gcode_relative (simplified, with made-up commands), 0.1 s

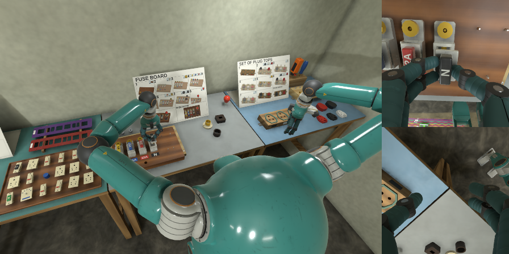R 302 -443 173, 1 -1 -100, -74 67 -1, 63, tips 0 -40 145, 12 39 147, -12 40 147. L 502 217 104, 1 0 -100, -1 -100 0, 14, tips 0 15 145, 12 -16 147, -12 -16 147. Base. Camera -149 304 856, 63 -29 -72, -35 -93 6

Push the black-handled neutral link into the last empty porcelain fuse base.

T1 G91 G1 X0.0 Y0.0 Z0.0 A0.0 B0.0 C0.0 S63.2
T2 G91 G1 X0.2 Y0.4 Z-1.1 A1.0 B0.0 C0.0 S0.1
